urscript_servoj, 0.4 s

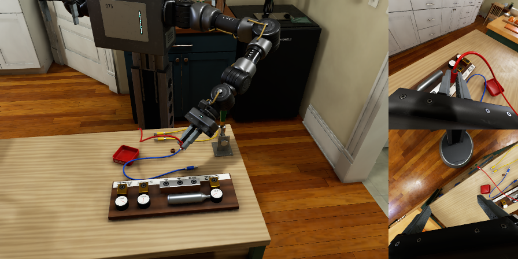R joints 161 19 -121 121 -50 55 -166, 362 -137 494, 0 0 -100, 0 100 0, 110. L joints 93 74 -115 101 -11 5 -97, 606 416 214, 69 -48 -54, -56 -83 1, 13. Torso joints 781. Camera 1327 648 879, -75 -20 -62, -27 96 1
servoj([2.8085, 0.3310, -2.1036, 2.1048, -0.8665, 0.9600, -2.9030]) # right
rq_move(0) # right
servoj([1.6196, 1.2980, -2.0084, 1.7675, -0.1967, 0.0888, -1.6943]) # left
rq_move(224) # left
set_torso([0.781])

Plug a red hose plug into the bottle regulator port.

servoj([2.8090, 0.3294, -2.1067, 2.0993, -0.8688, 0.9638, -2.9093]) # right
servoj([1.2284, 1.2845, -2.0898, 1.4710, 0.5304, 0.2290, -1.6639]) # left
rq_move(255) # left
set_torso([0.780])
